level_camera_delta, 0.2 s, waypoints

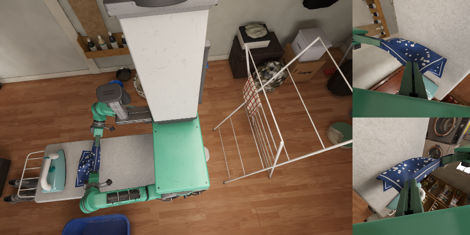R -532 1088 354, -23 64 -73, 37 -64 -67, 2. L -517 1088 202, -36 65 67, -23 64 -74, 2. Base. Camera 2108, -4 89 44, 100 4 0

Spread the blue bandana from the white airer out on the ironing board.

R538535503500500495499 L539535503501499495499 B500500500
